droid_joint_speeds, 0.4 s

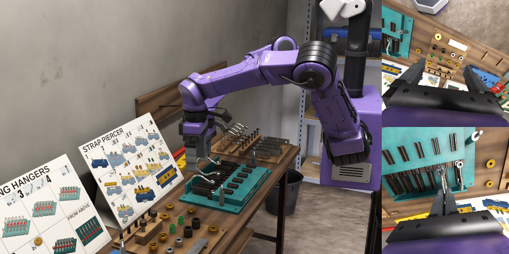R joints 136 -8 26 84 1 -64 63, 532 -41 132, 0 0 -100, 20 98 0, 8. L joints 163 29 14 103 -10 -82 44, 479 285 261, 0 0 -100, 0 100 0, 94. Torso joints 719. Base. Camera 177 1411 759, 26 -91 -32, -96 -26 -2

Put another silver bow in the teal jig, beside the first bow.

[-0.10, -0.04, -0.04, 0.00, -0.05, 0.13, -0.04, 0.95, 0.01, 0.00, 0.00, 0.01, 0.00, 0.00, 0.00, 0.00, 0.000, 0.000, 0.000, 0.000]
